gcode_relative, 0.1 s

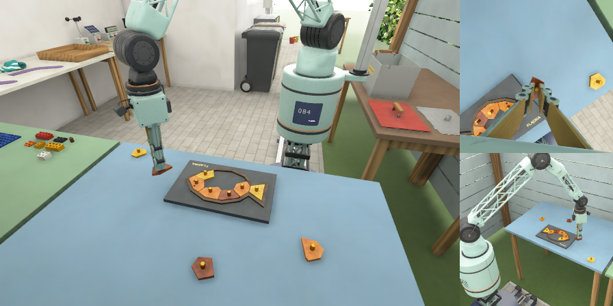R 714 -471 87, 1 -2 -100, -72 -70 0, 11. Base. Camera 1227 -91 546, -79 -22 -58, -26 97 -1

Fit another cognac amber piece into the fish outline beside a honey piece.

G91 G1 X-5.7 Y22.1 Z-0.1 A-0.1 B-0.1 C8.9 S6.9
